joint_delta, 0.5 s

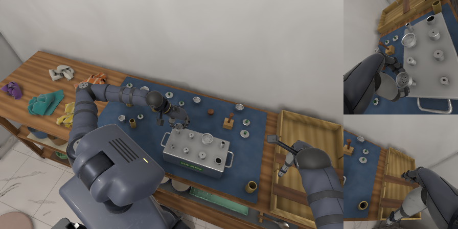R joints -14 127 26 113 101 -54 43, 509 -309 360, 0 0 -100, 100 0 0, 96, tips 15 -12 123, 21 106 124, 4 106 125, -13 107 122, -28 104 102. L joints 77 59 -78 123 72 -59 22, 472 143 172, 0 0 -100, -71 71 0, 33, tips 15 -22 124, 24 -70 125, 6 -69 125, -10 -43 56, -22 -42 51. Torso joints 705. Base. Camera 33 -200 1029, 44 39 -81, 65 -76 -1

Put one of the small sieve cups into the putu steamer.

R499500500500500500500500 L489501495502486508504485t501486497i499508499m500507498r500501500l500500500 B500500500
